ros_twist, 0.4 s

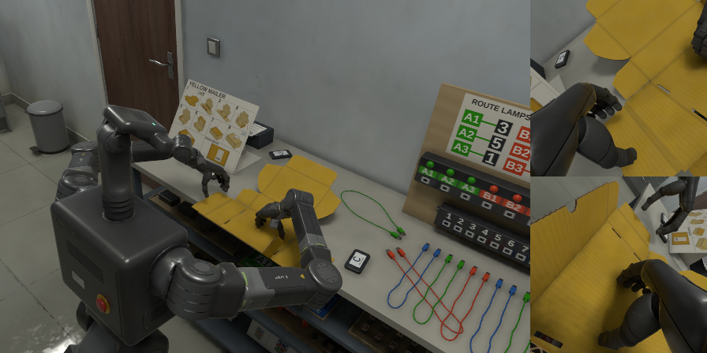R 540 -30 867, 18 2 -98, -2 100 2, 80, tips 14 -1 124, 21 94 125, 4 93 125, -13 94 122, -27 91 108. L 537 230 905, -4 -17 -98, -97 26 0, 62, tips 15 -9 125, 21 -85 125, 4 -86 125, -12 -86 122, -28 -88 109. Base. Camera -365 -675 1805, 67 51 -54, 64 -77 7

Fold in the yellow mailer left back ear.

right_twist: {linear: {x: 0.000, y: 0.000, z: 0.000}, angular: {x: 0.00, y: 0.00, z: 0.00}}
right_gripper: {position: 0.065}
right_thumb: {thumb_x: 0.003, thumb_y: 0.004, thumb_z: 0.000}
right_index: {index_x: 0.000, index_y: 0.000, index_z: 0.000}
right_middle: {middle_x: 0.000, middle_y: 0.000, middle_z: 0.000}
right_ring: {ring_x: 0.000, ring_y: 0.000, ring_z: 0.000}
right_little: {little_x: 0.000, little_y: 0.000, little_z: 0.000}
left_twist: {linear: {x: 0.038, y: -0.001, z: -0.009}, angular: {x: 0.03, y: 0.13, z: 0.15}}
left_gripper: {position: 0.063}
left_thumb: {thumb_x: 0.000, thumb_y: 0.003, thumb_z: 0.000}
left_index: {index_x: 0.000, index_y: 0.000, index_z: 0.000}
left_middle: {middle_x: 0.000, middle_y: 0.000, middle_z: 0.000}
left_ring: {ring_x: 0.000, ring_y: 0.000, ring_z: 0.000}
left_little: {little_x: 0.000, little_y: 0.000, little_z: 0.000}
cmd_vel: {linear: {x: 0.000, y: 0.000}, angular: {z: 0.000}}
